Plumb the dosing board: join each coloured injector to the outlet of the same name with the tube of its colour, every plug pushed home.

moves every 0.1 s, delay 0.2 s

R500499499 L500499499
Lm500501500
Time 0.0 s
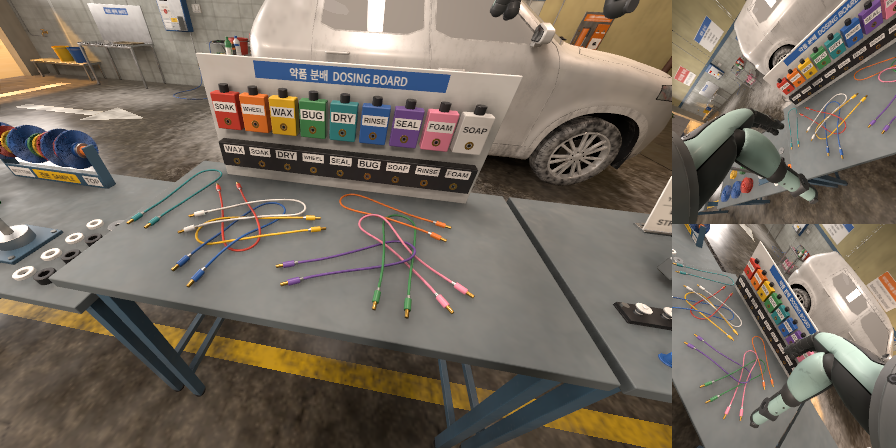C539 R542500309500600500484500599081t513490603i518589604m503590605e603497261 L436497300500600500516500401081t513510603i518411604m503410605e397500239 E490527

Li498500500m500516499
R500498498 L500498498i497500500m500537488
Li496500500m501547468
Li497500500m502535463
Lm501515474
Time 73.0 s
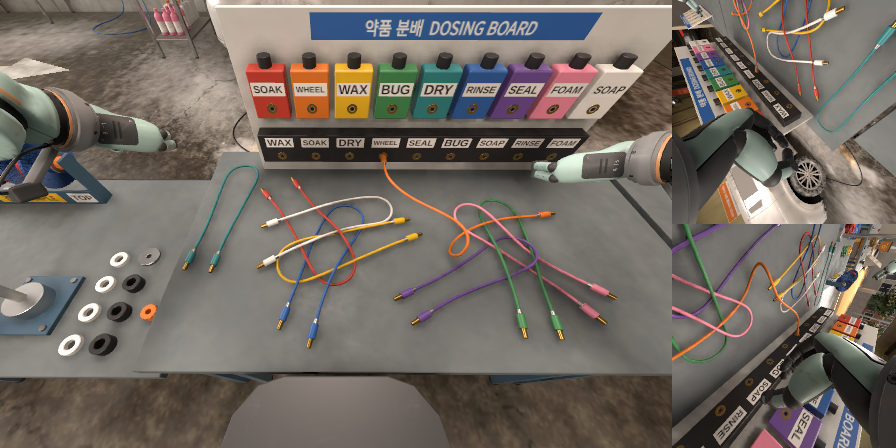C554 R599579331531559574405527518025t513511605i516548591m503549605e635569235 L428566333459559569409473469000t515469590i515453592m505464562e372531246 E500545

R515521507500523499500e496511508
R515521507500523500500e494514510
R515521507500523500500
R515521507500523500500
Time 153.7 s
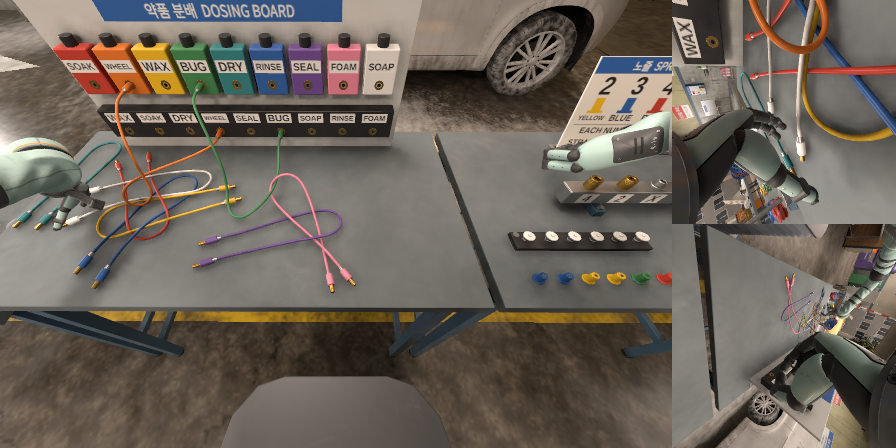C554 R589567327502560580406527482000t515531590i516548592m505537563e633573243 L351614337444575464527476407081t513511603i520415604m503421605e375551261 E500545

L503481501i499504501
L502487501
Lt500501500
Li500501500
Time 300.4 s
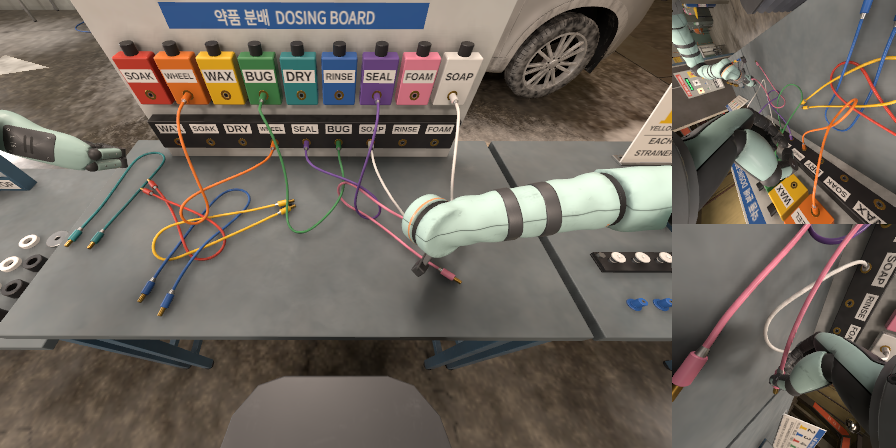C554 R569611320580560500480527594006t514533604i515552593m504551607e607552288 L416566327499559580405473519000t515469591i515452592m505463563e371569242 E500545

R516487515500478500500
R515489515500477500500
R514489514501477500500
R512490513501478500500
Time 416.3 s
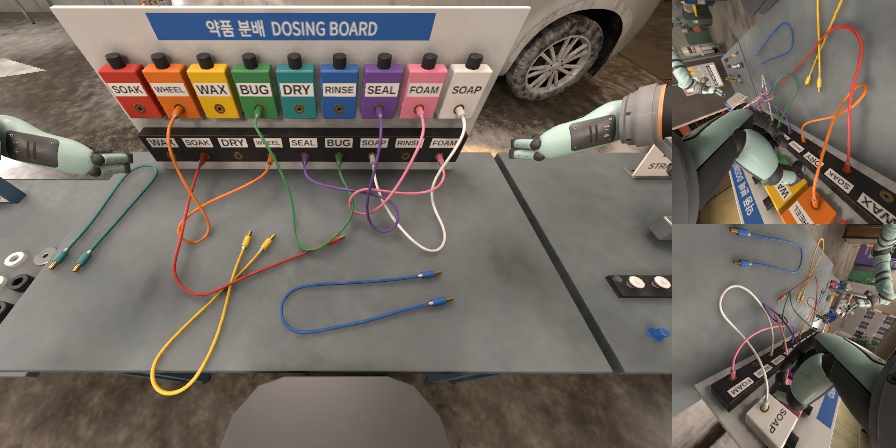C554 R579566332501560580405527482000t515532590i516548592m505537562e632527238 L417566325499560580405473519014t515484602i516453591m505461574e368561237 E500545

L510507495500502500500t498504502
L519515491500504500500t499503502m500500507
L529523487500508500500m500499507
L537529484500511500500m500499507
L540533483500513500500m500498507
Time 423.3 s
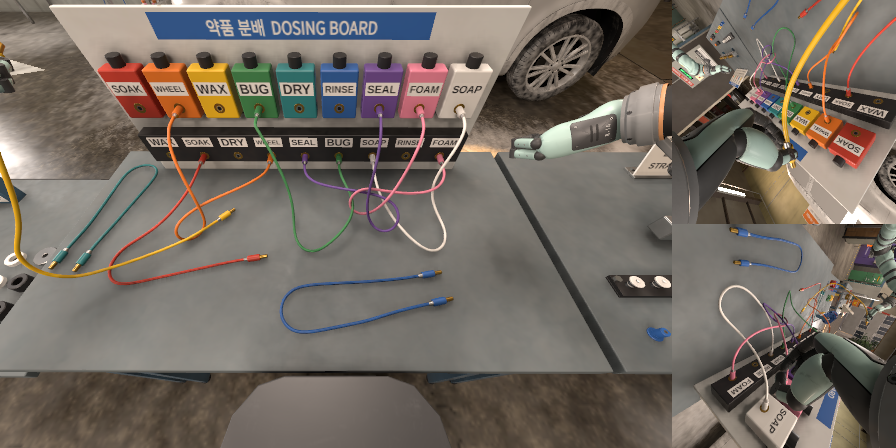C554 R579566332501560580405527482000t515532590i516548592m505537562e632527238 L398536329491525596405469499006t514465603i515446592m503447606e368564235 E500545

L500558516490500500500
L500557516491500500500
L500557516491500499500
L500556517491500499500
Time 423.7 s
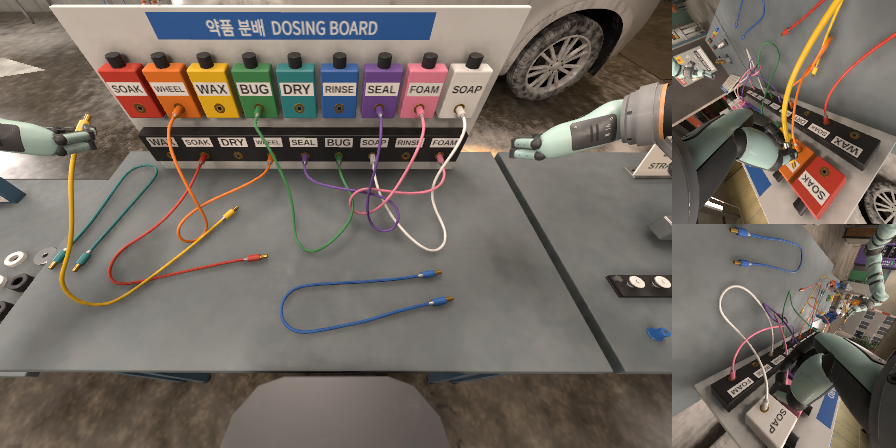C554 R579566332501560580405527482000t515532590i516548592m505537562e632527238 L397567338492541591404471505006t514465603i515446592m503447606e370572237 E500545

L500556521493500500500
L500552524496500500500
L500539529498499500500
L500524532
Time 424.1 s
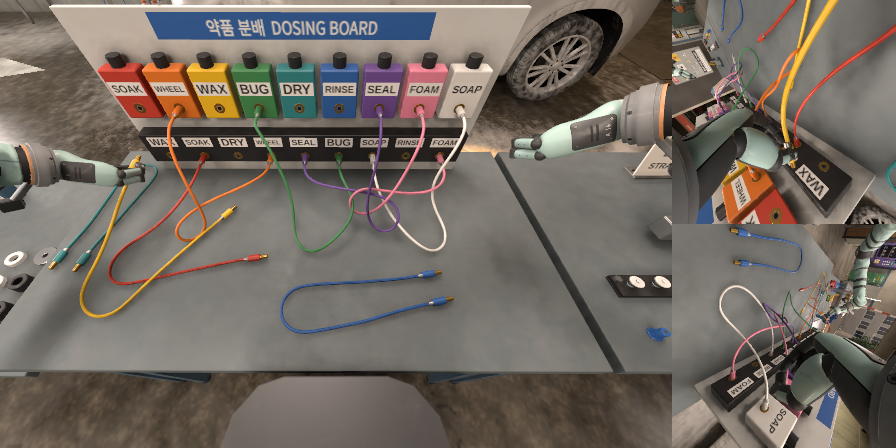C554 R579566332501560580405527482000t515532590i516548592m505537562e632527238 L397590345493552585404473508006t514465603i515446592m503447606e375582244 E500545

L501511528
L501502520500500500500
L500498509
hold
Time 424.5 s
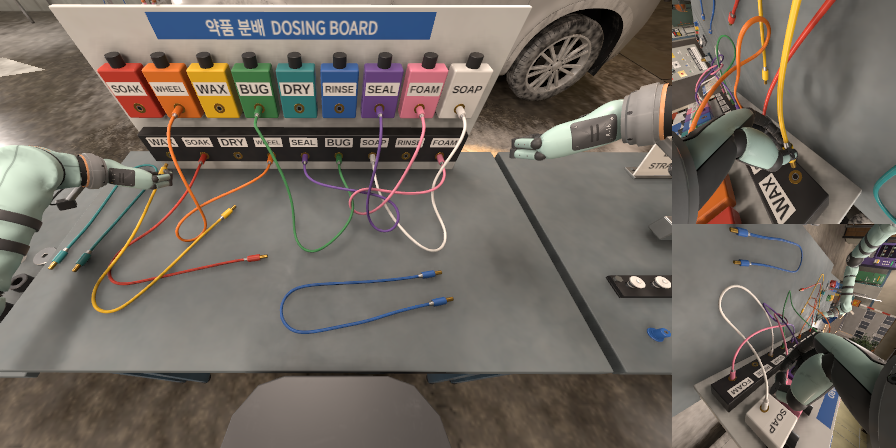C554 R579566332501560580405527482000t515532590i516548592m505537562e632527238 L398606358493554584404473509006t514465603i515446592m503447606e382587255 E500545

hold
hold
L498496504499504501500
L496494507497508501500
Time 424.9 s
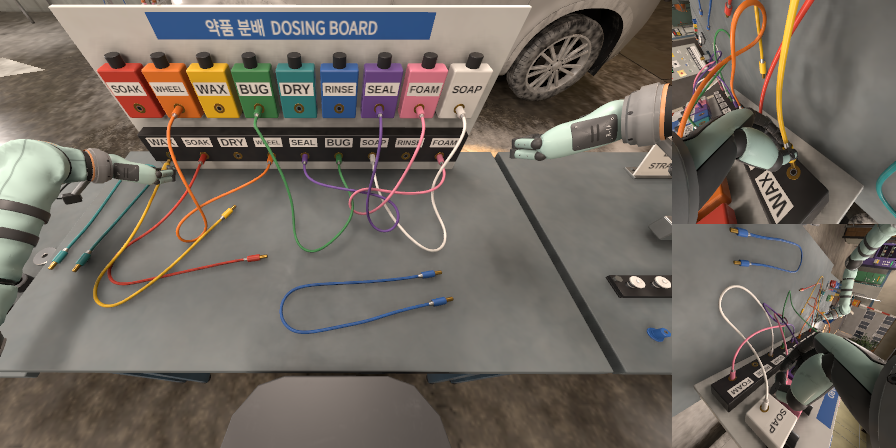C554 R579566332501560580405527482000t515532590i516548592m505537562e632527238 L398606362493554584404473509006t514465603i515446592m503447606e383587258 E500545

L498494506498506501500
L500496504
L500498503
L500498503
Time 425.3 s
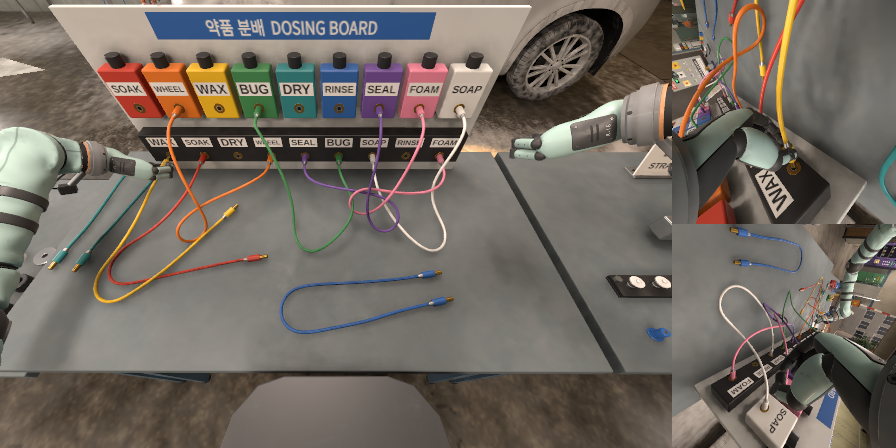C554 R579566332501560580405527482000t515532590i516548592m505537562e632527238 L397605364498556583405472517006t514465603i515446592m503447606e385584263 E500545

L500498503
L500498503
L500499502
hold
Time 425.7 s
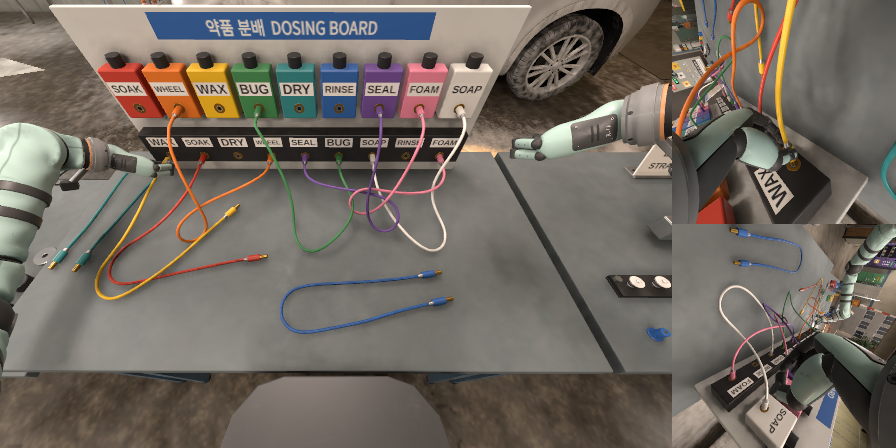C554 R579566332501560580405527482000t515532590i516548592m505537562e632527238 L397605366499556583406472517006t514465603i515446592m503447606e386584265 E500545

hold
L501499503
L501499505
L500499506
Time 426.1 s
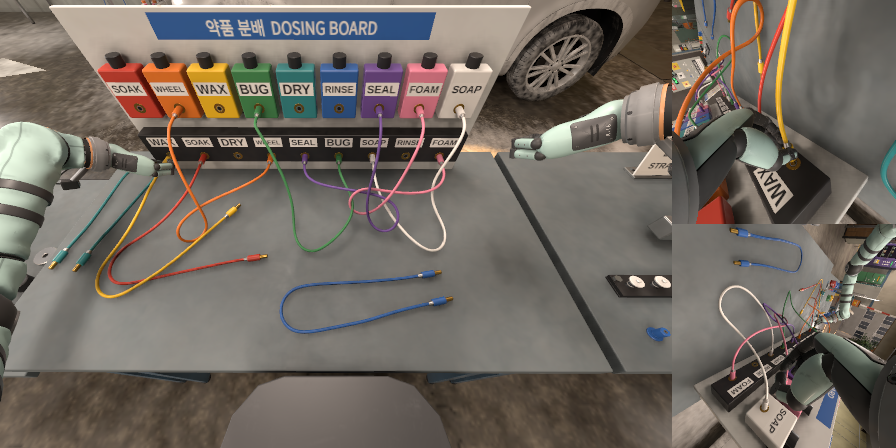C554 R579566332501560580405527482000t515532590i516548592m505537562e632527238 L397605367499556583406472518006t515465603i515446592m503447606e386584266 E500545

L499500508
L499501508i500506499
L499500508
L498501509t502472483
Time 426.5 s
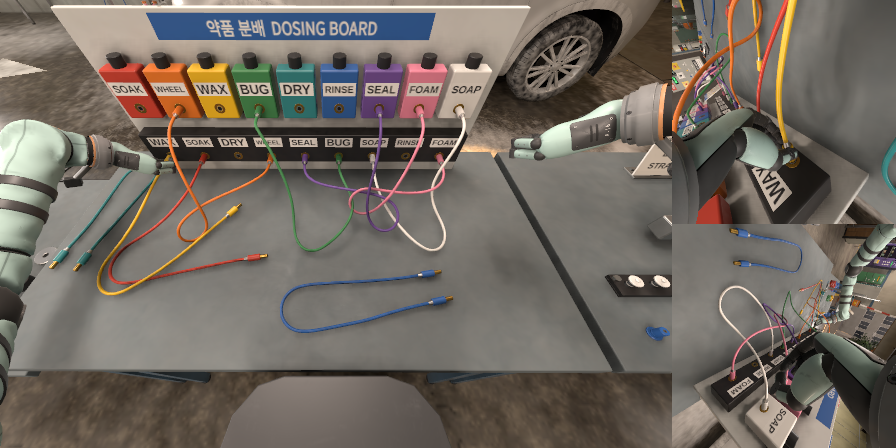C554 R579566332501559580405527482000t515532590i516548592m505537562e632527239 L397605369499556583406472518006t515464603i516446592m503447606e387583269 E500545

L497502511
L497502512
L497502512
L497503511t500476485
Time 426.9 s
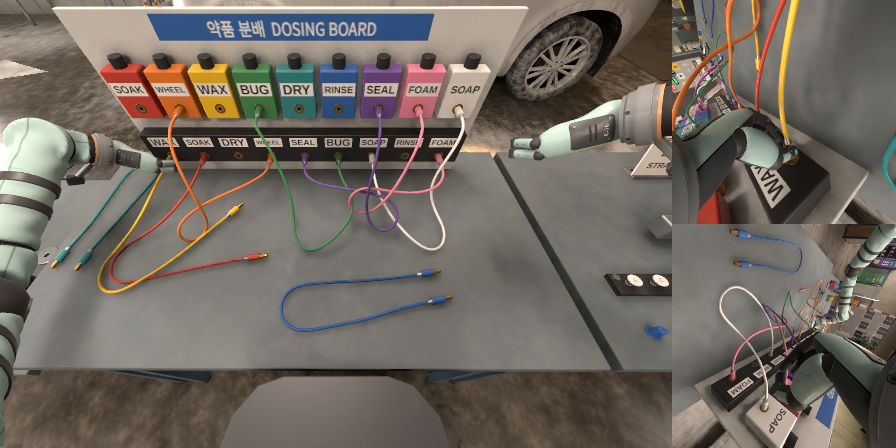C553 R579566333501559580405526482000t515532590i516548592m505537562e632527240 L396605371499556583406472518006t517462602i515442591m503446606e388583272 E500545

Lt498478485
Lt496478486
Lt494478485
Lt488494497i500501500m500501500
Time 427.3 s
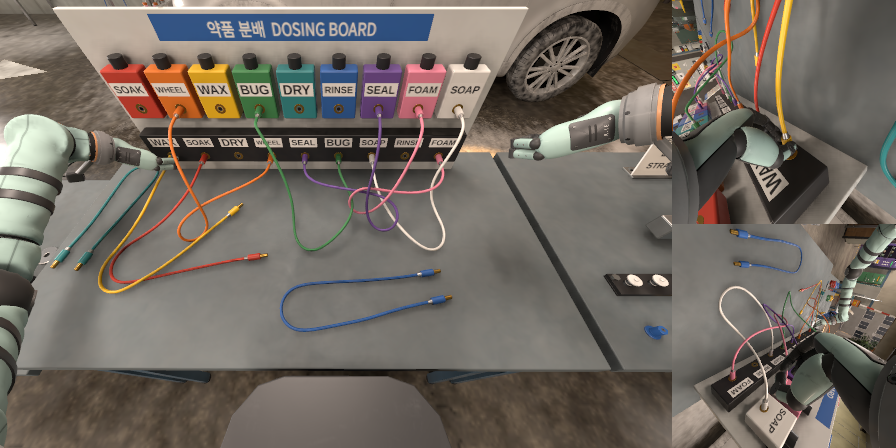C553 R579566333501559580405526482000t515532590i516548592m505537562e632527240 L396605373499556583406472518004t520458600i514439594m503443607e389582274 E500545

Lt481519501
Lt483522501i500501500m500501500
Lt494524501m500500501
Lt509521501
Lt520522501
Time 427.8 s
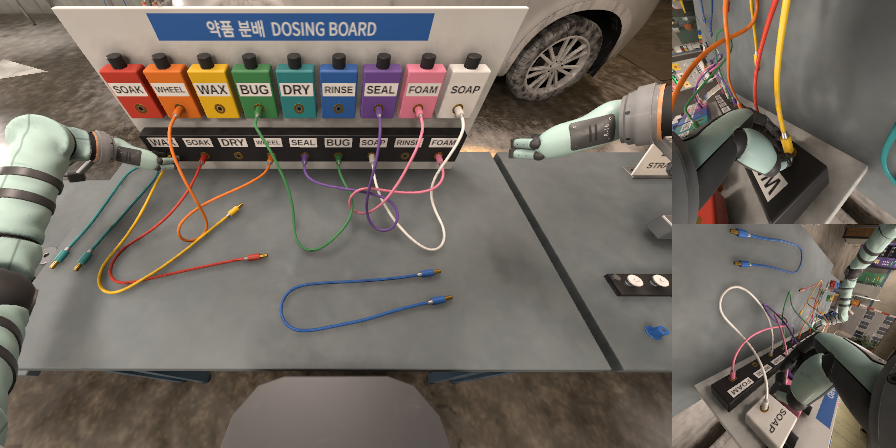C554 R579566333501559580405526482000t515532590i516548592m505537562e632527240 L396605373499556583406472518012t507466601i514438595m503444605e390582274 E500545

Lt525522500
Lt514511500m500500501
Lt496501501
Lt488492502
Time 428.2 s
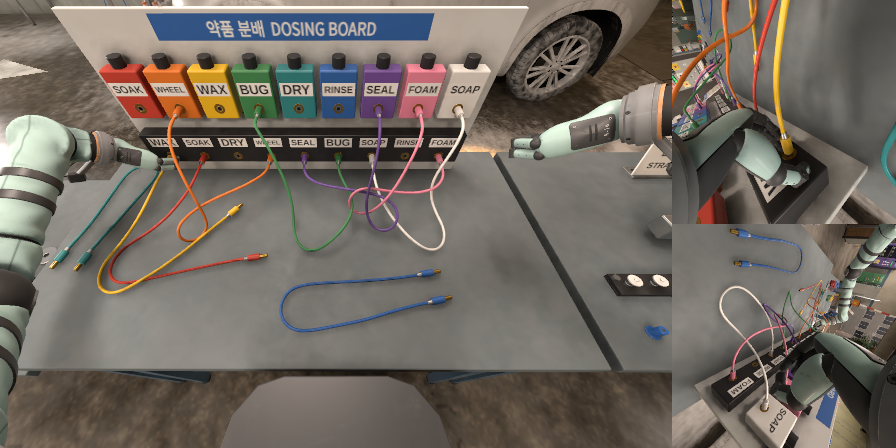C554 R579566333501559580405526482000t515532590i516548592m505537562e632527240 L396605373499556583406472518035t519489602i514438595m503443605e390582274 E500545

Lt489491501
Lt494493500
Lt497495500
L499502504t496494500m500501502
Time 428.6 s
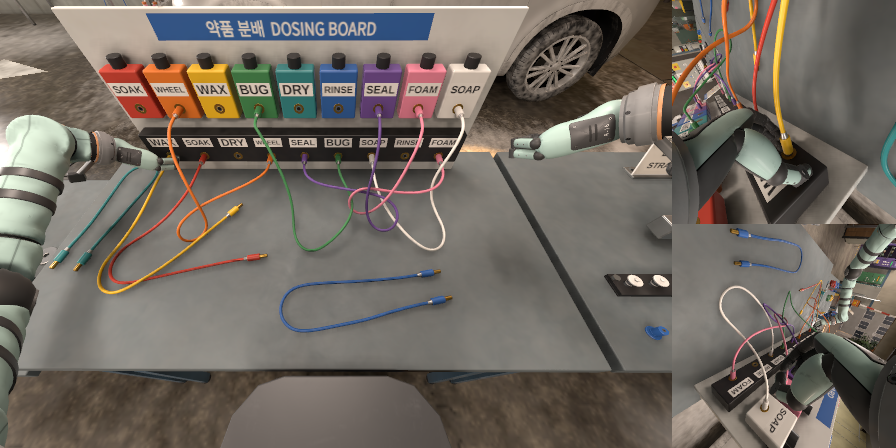C554 R579566333501559580405526482000t515532590i516548592m505537562e632527240 L396605373499556583406472518036t518489603i514438595m503443605e390582273 E500545

L501502501t495493500
L503501499t495494500
L504499497t497498500m500499501
L505495494500500500500t500503500m500498501
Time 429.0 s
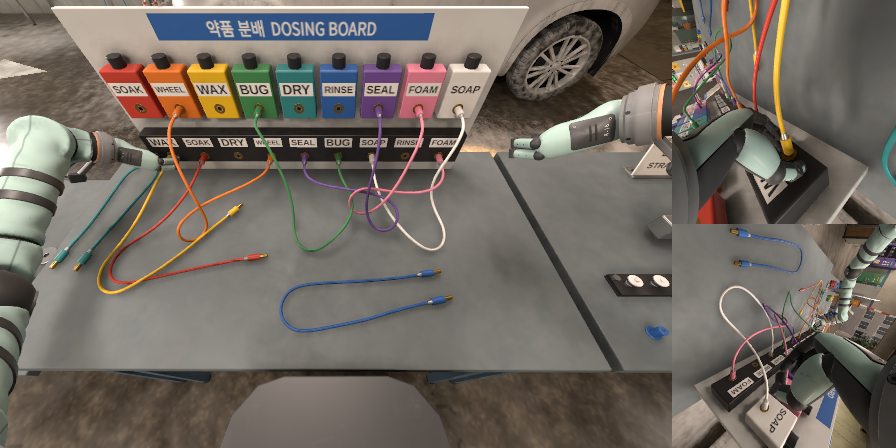C554 R579566333501559580405526482000t515532590i516548592m505537562e632527239 L396606373499556583406472518028t514483603i514439594m503445605e389582273 E500545

L504489494t503505500
L503483494t502506501
L502484494t501505501
Lt499504501
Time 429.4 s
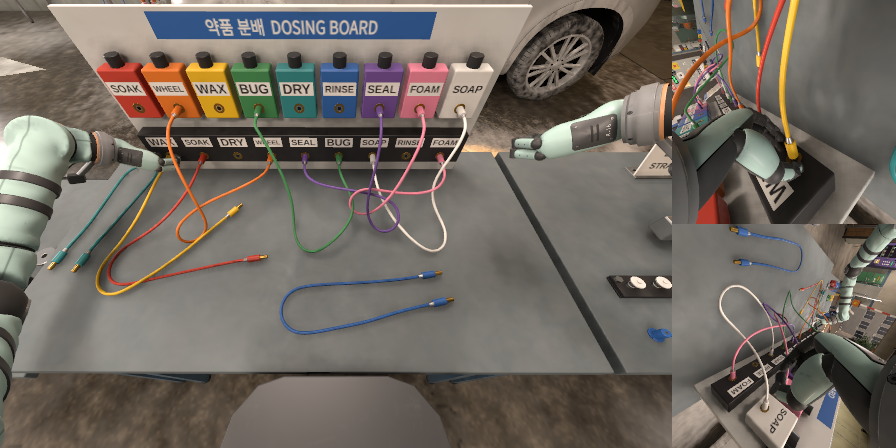C554 R579566332501560580405527482000t515532590i516548592m505537562e632527238 L398605370499556583406472518028t512482603i514439594m502444606e388582269 E500545

hold
L500499499t499506500i500505497m501505497
L501494491499500500500t500509496i501509497m502520473
L502489481496500500500t500509494m503518457
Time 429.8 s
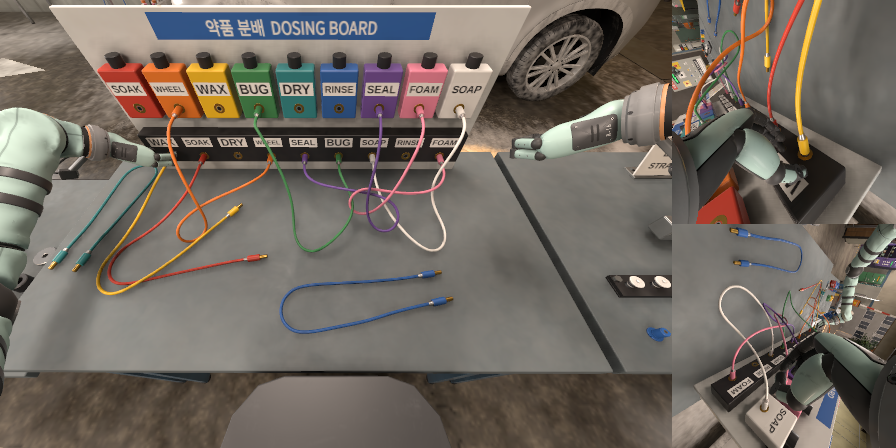C554 R579566332501560580405527482000t515532590i516548592m505537562e632527238 L399600369499556583406472518034t513488604i514439594m502444606e387581269 E500545

L501490482t500505494i501506500
R500498498 Lt499500493i500505500
Lt499496493i500504500
Lt499495493
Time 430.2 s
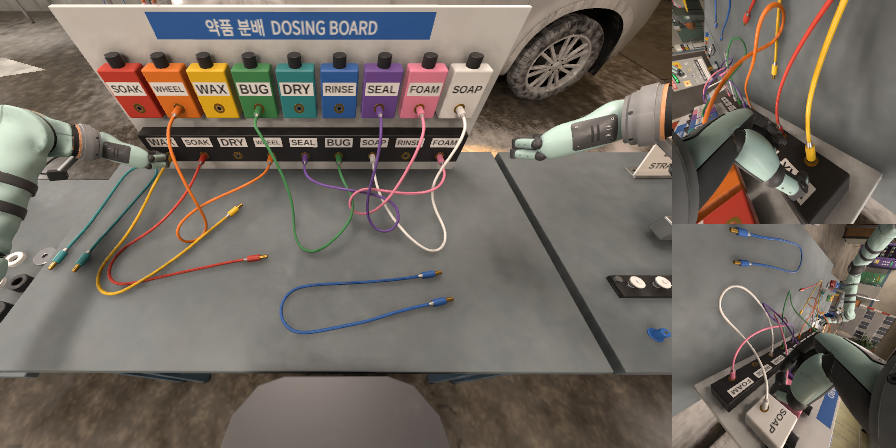C554 R579566332501560580405527482000t515532590i516548592m505537562e632527238 L399598364498559581406472518028t513496599i515448592m505464567e383580264 E500545

Lt500495496
Lt501495498
Lt501495499
Lt500497499
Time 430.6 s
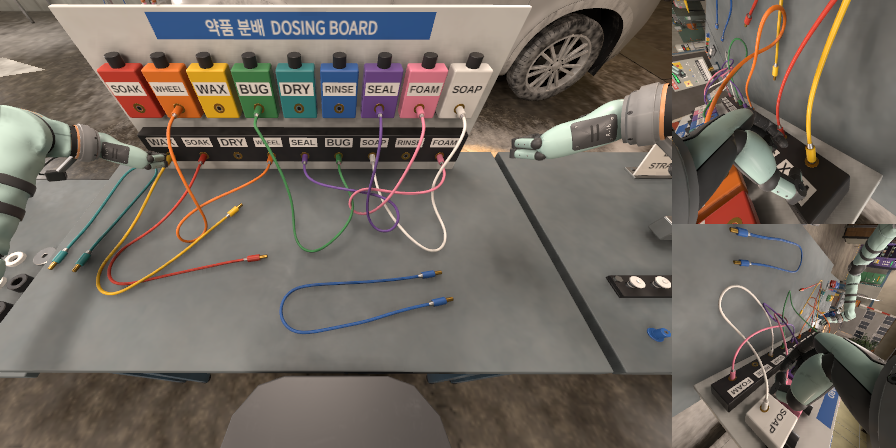C554 R579566332501560580405527482000t515532590i516548592m505537562e632527238 L399598364499559581406473519021t512491592i515452592m506463563e383580264 E500545

Lt501494499
hold
Lt501495500
Lt500495500
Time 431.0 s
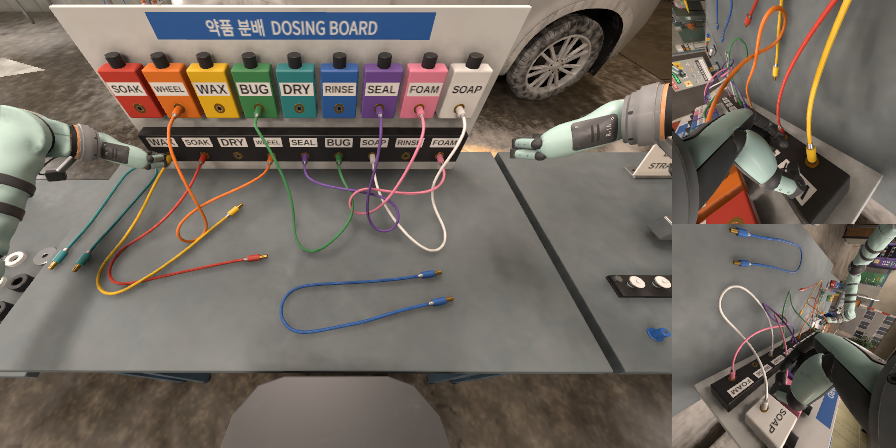C554 R579566332501560580405527482000t515532590i516548592m505537562e632527238 L399598364499559581406473519017t513487591i515452592m506463563e383580264 E500545

Lt500495500
Lt500495500
Lt501495500
Lt501495500
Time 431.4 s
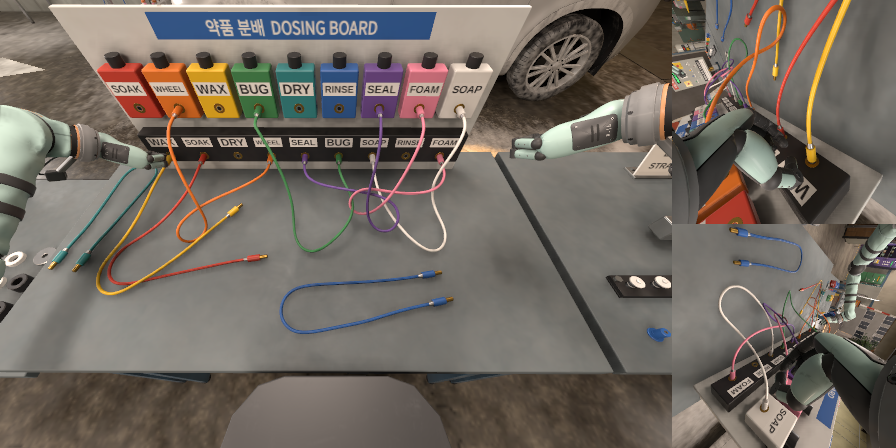C554 R579566332501560580405527482000t515532590i516548592m505537562e632527238 L399598364499559581406473519009t514479591i515452592m506463563e383580264 E500545

Lt500495500
Lt500496500
Lt500496500
Lt501498498i501504498m500500499
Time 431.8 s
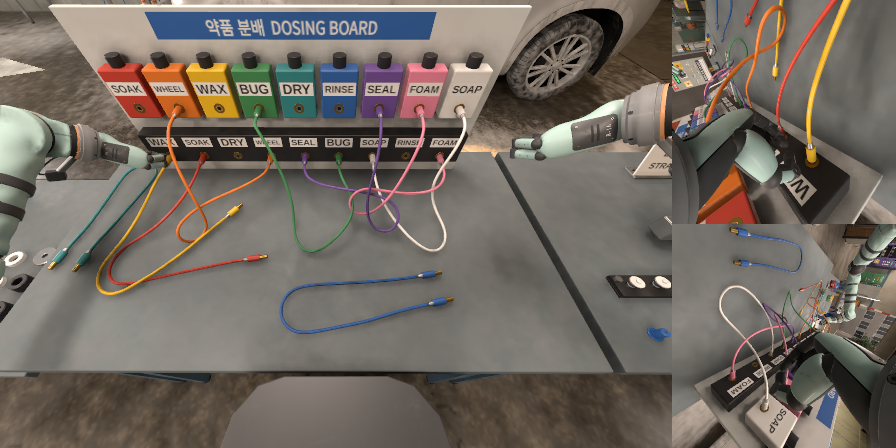C554 R579566332501560580405527482000t515532590i516548592m505537562e632527238 L399598364499559581406473519004t515474591i515452592m506463563e383580264 E500545

Lt500501500i500501500m499500500
Lt500498499i500502499
Lt500492497i501506497m500500498
L501499498t500498501i500499501m501500500
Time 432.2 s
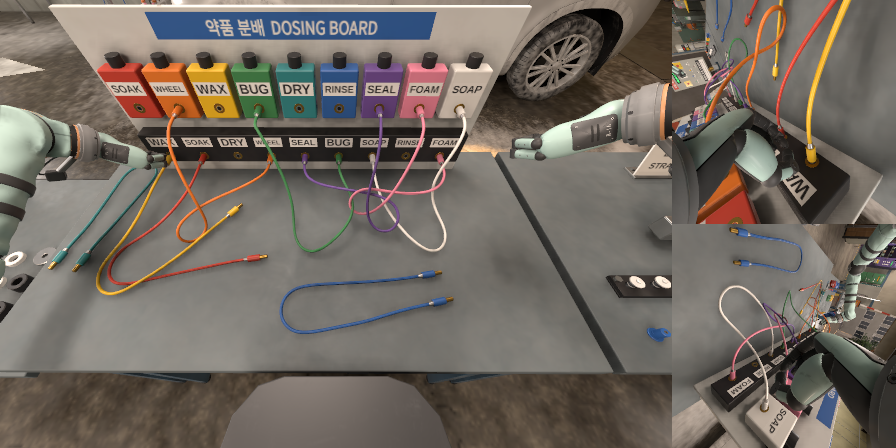C554 R579566332501560580405527482000t515532590i516548592m505537562e632527238 L399598364499559581406473519000t515470590i516454591m505463562e383580264 E500545

Lt500501501m500500501
L501498499
hold
hold
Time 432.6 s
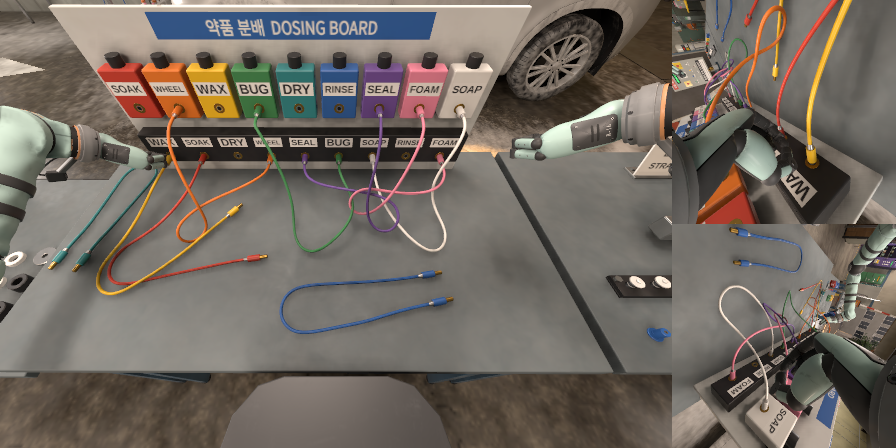C554 R579566332501560580405527482000t515532590i516548592m505537562e632527238 L399598363499559581406473519000t515467590i516455591m506464561e383580264 E500545

Lt499515511m500505504
Lm500501508
Lt499513509m499496511
Lt499508505m499495512
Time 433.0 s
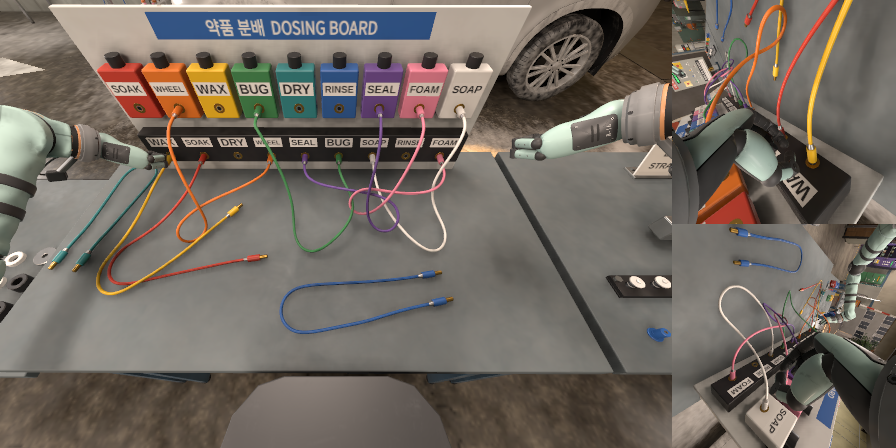C554 R579566332501560580405527482000t515532590i516548592m505537562e632527238 L399598364499559581406473519004t514476597i516453592m505466565e383580264 E500545

Lt499505503m500497510
Lt499504502m500499508
Lm500499507
Lm500499507
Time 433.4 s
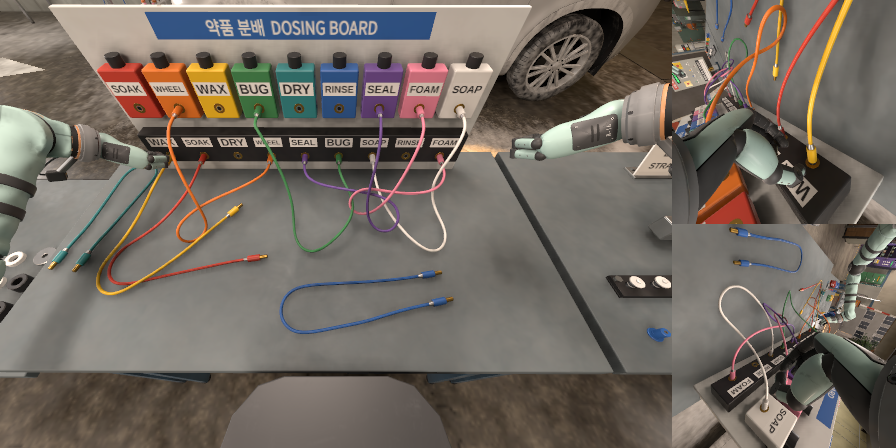C554 R579566332501560580405527482000t515532590i516548592m505537562e632527238 L399598364499559581406473519017t513486603i516453592m504462578e383580264 E500545

Lm500499507
Lm500498507
Lm500498507
Lm500497507
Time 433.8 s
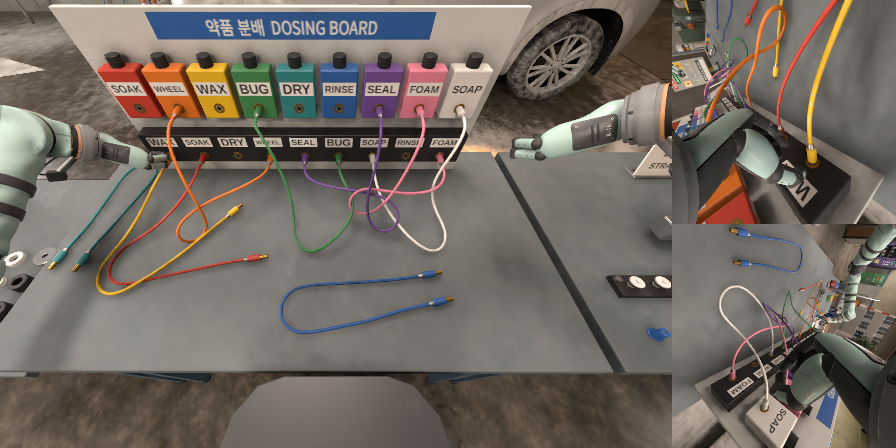C554 R579566332501560580405527482000t515532590i516548592m505537562e632527238 L399598364499559581406473519019t513488604i516453592m504461588e383580264 E500545

L500499500m499497506
L499501506500502499500m499496506
L499503511500503499500m500496506
L500505508m500495506
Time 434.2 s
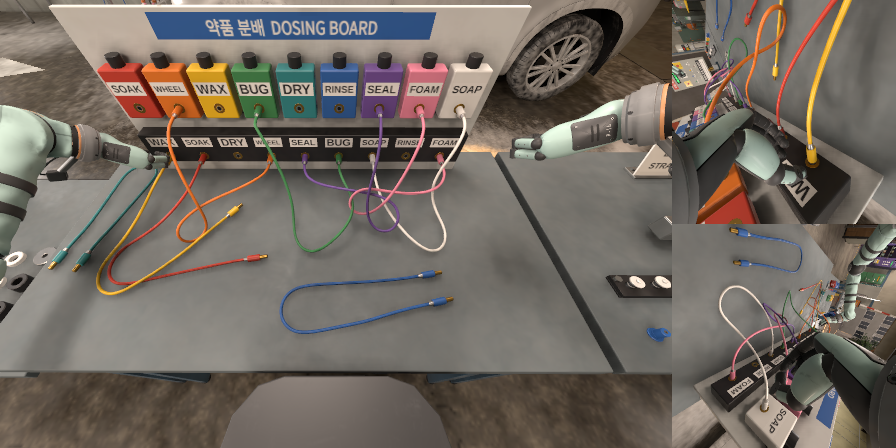C554 R579566332501560580405527482000t515532590i516548592m505537562e632527238 L399598364499559581406473519021t513488604i516453592m504458597e383580265 E500545

L500506502m500495505
L500505498m500497503
L500505498
L500505499
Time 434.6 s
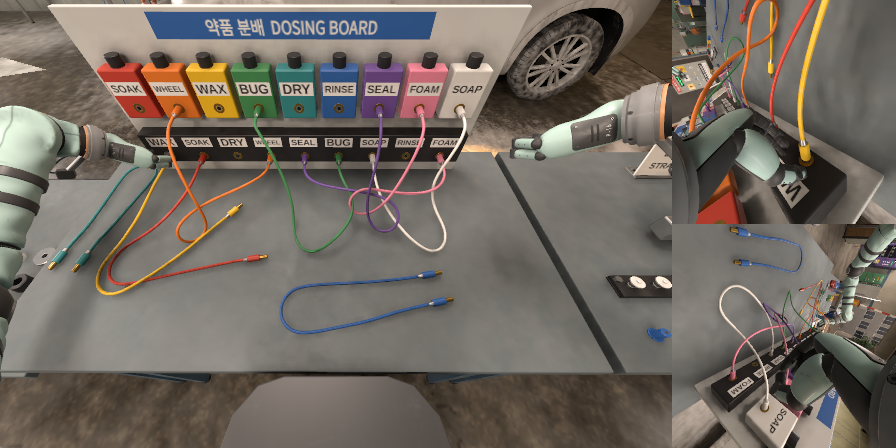C554 R579566332501560580405527482000t515532590i516548592m505537562e632527238 L399601367502559580406474521024t513488604i516453592m503452604e386580268 E500545

L500505499
L500505499
L500504499
L500503498
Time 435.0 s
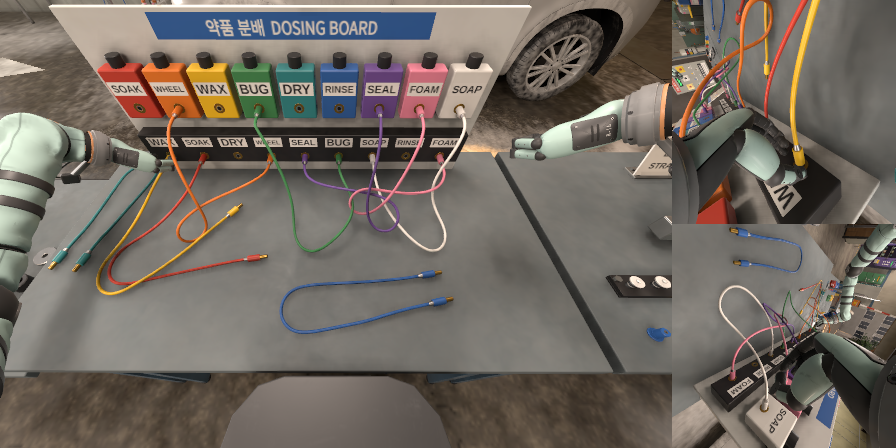C554 R579566332501560580405527482000t515532590i516548592m505537562e632527238 L399603367501559581406474521024t513488604i516453592m503451605e387582268 E500545

L500503498
L499501499
L497500499
L496499499
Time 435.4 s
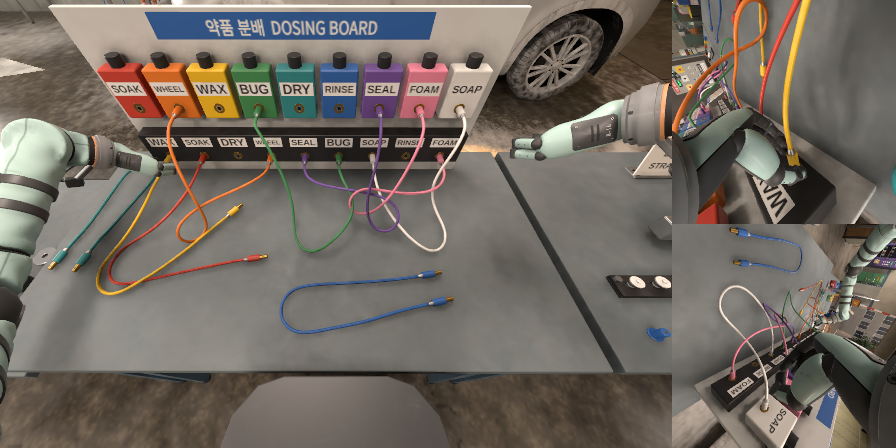C554 R579566332501560580405527482000t515532590i516548592m505537562e632527238 L399606367501559581406473521024t513489604i516453592m503451605e387583268 E500545

L496498499
hold
hold
Lt500488500i500501499m500501500
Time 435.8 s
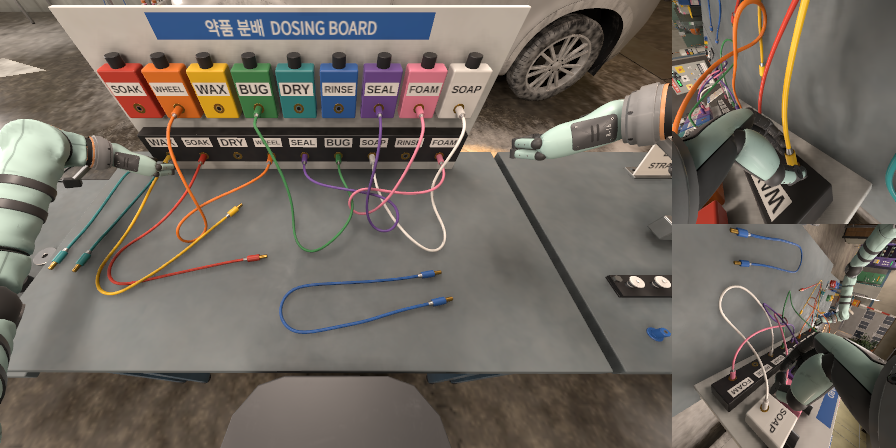C554 R579566332501560580405526482000t515532590i516548592m505537562e632527238 L398606367502559581406474521025t513489604i516452592m503450605e387583268 E500545

Lt501477499m500500499
Lt502472495m500501500
Lt503473493m500502500
L499499499t504472489m500503500
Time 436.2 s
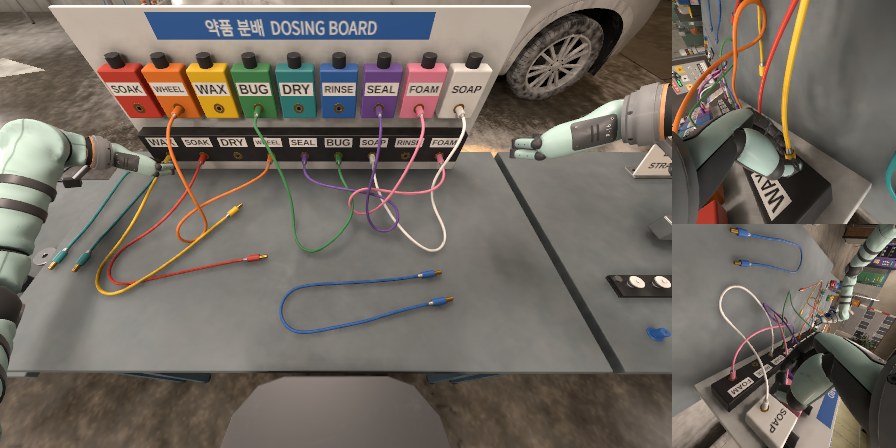C554 R579566332501560580405526482000t515532590i516548592m505537562e632527238 L398606367501559581406474521011t513474604i515451592m503450605e387583268 E500545

Lt504469485m501505499
Lt504470484m501508497
Li501507498m501511495
Lt503473485m501512494
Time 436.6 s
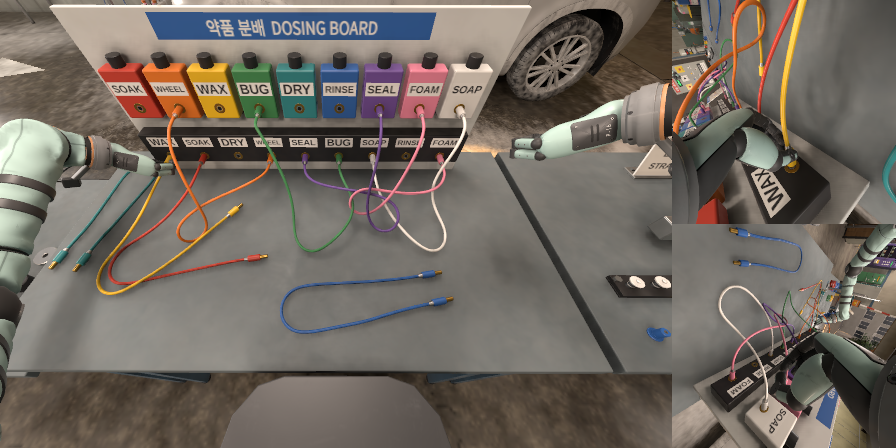C554 R579566332501560580405527482000t515532590i516548592m505537562e632527238 L397606367501559581406473521006t514466604i515447593m503448607e387583268 E500545

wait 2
L500499502
L499498504
L499499506
L499500507
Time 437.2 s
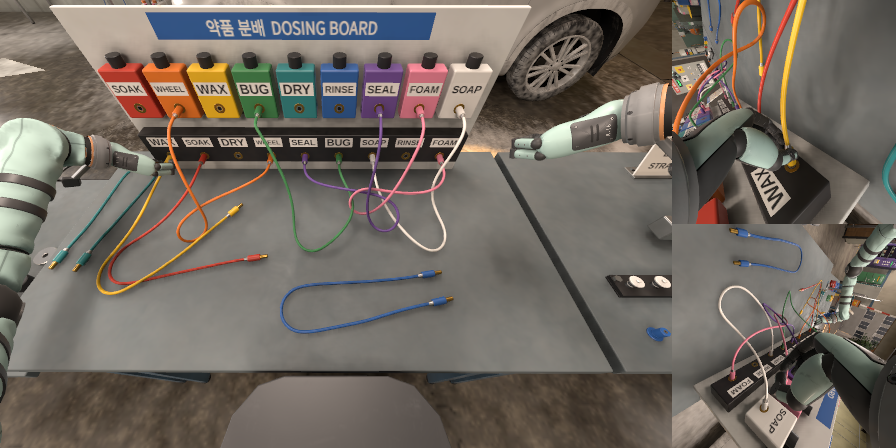C554 R579566332501560580405527482000t515532590i516548592m505537562e632527238 L397606367501559581406473521006t514465604i515447593m503448606e387582269 E500545

L499501508t501475486
L499502509t499476486
L498503510t498475485
L498503511t496475485
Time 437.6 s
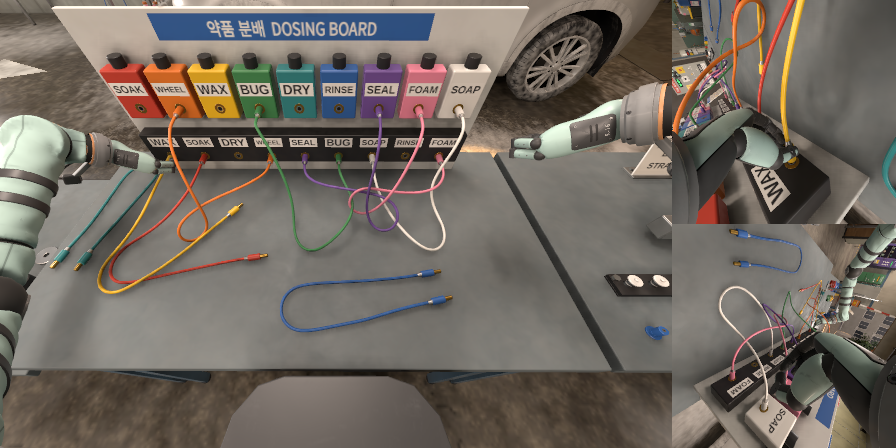C554 R579566333501559580405527482000t515532590i516548592m505537562e632527240 L396606370502559581406473522004t518463603i515445594m503447606e388582272 E500545

L498503511t495475485i501508498
hold
hold
hold
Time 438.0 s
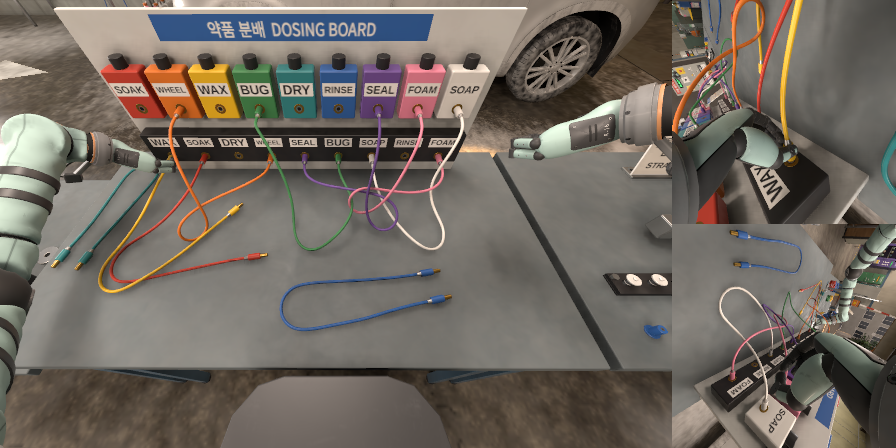C553 R579566333501559581405526482000t515532590i516548592m505537562e632527240 L396606371502559581406473522004t518461602i515443593m503446606e389581274 E500545

L500501508
L500500507
hold
L499500508
hold
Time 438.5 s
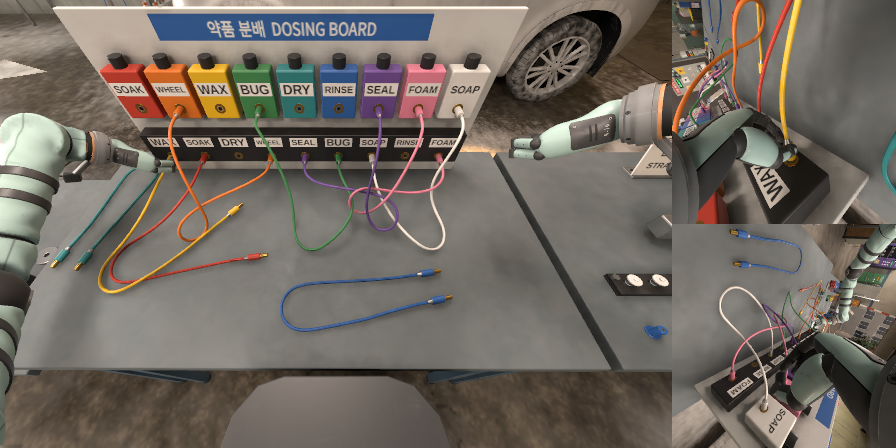C553 R579566333501559580405527482000t515532590i516548592m505537562e632527240 L396605371502559580406473522004t518460602i515442593m503445607e389581273 E500545

L499500508
hold
L499500508
L500500508
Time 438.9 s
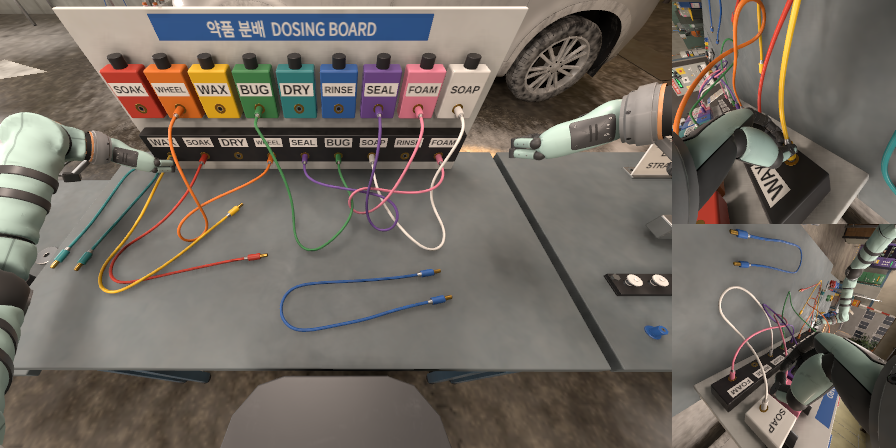C553 R579566333501559581405527482000t515532590i516548592m505537562e632527240 L396605371502559580406473522004t518460602i515442594m503445607e389581274 E500545

L500501509
hold
L499502507
hold
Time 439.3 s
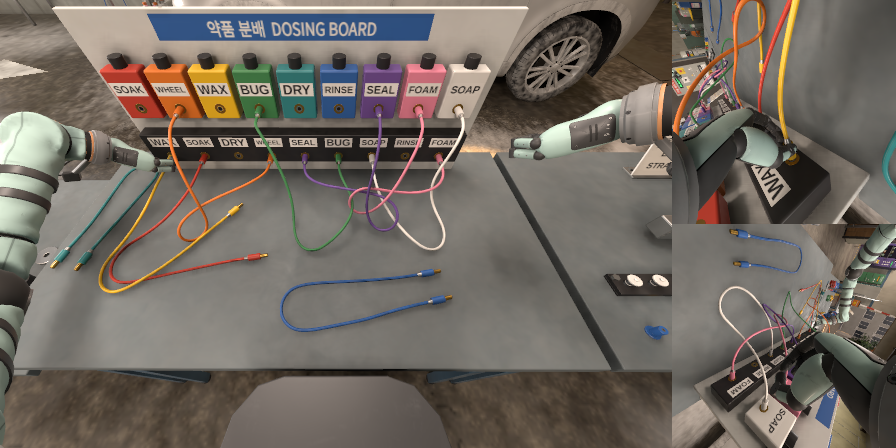C553 R579566333501559580405527482000t515532590i516548592m505537562e632527240 L396605371502559580406473522004t518459602i515441594m503445607e389581274 E500545

hold
hold
L500501503
L501500501
L501500499t499478487
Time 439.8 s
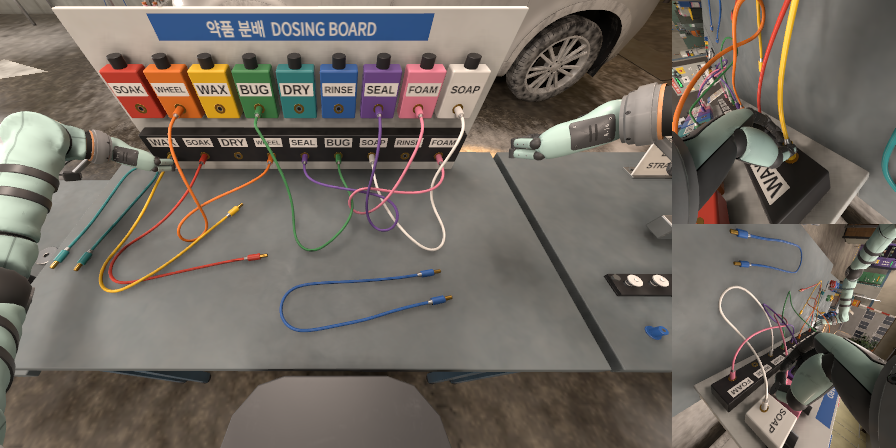C554 R579566333501559580405526482000t515532590i516548592m505537562e632527240 L396605371502559581406473522004t517460602i515441594m503445607e389581274 E500545

L501500497t498478486
Lt497477486i501509498
L501499498t496476485
Lt495476485
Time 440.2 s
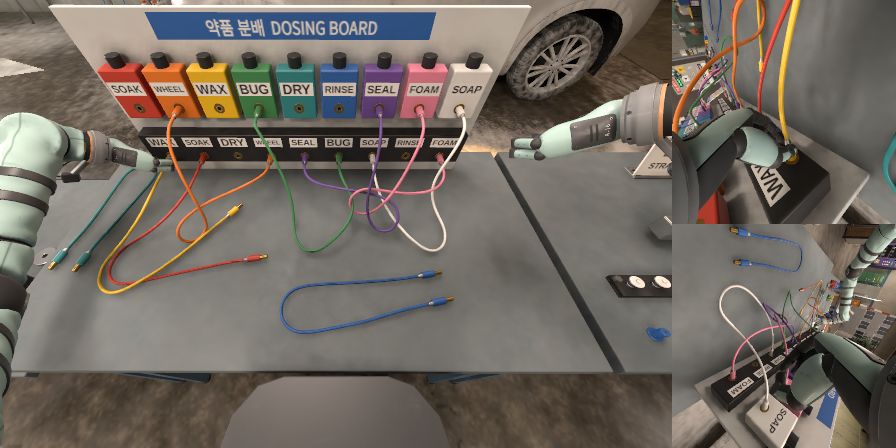C554 R579566332501560580405527482000t515532590i516548592m505537562e632527238 L396605369502559581406474522004t517460602i515443594m503446607e388581271 E500545

hold
Lt490494496i500501500m500501500
Lt486520501
Lt488523500m500501500
Lt499526501i500500499
Lt506519500i500499500
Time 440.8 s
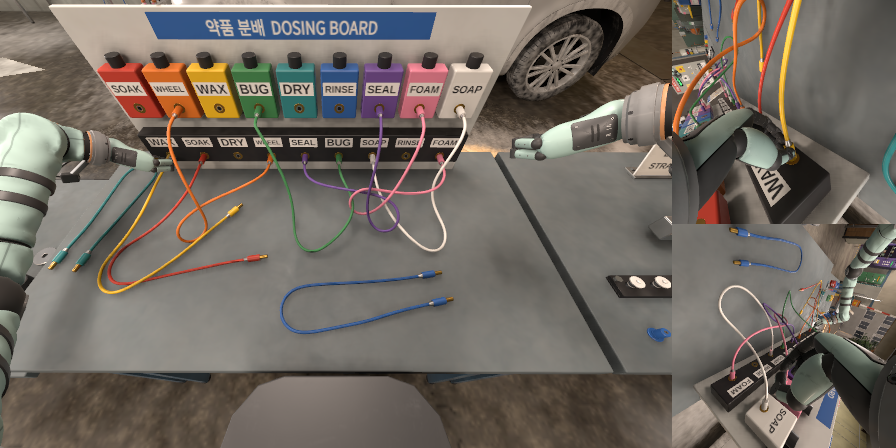C554 R579566332501560580405527482000t515532590i516548592m505537562e632527238 L397605369502559581406474521007t509464602i515443595m503445607e388581270 E500545

Lt508508501i500499500
Lt506501501
Lt504498501
hold
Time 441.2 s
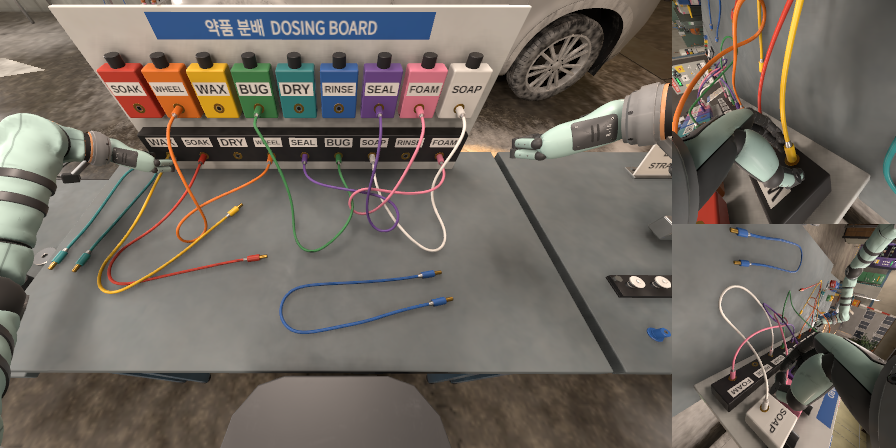C554 R579566332501560580405527482000t515532590i516548592m505537562e632527238 L397605369501559581406474521033t511490603i515443595m502446607e388581270 E500545

Lt501498500
hold
hold
L500488494t499510497i501510497m502518478
L499476488t498511494m503518455
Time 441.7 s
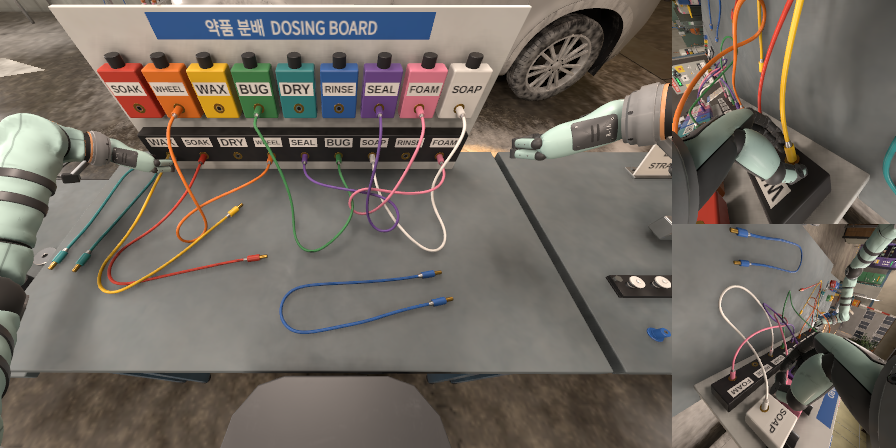C554 R579566332501560580405527482000t515532590i516548592m505537562e632527238 L397605369501559581406473521031t514487604i515442595m502445607e388581270 E500545

L499466480t498508494
L500458474t499501493
L502457470500499500500t500496493
L503459468t500495493
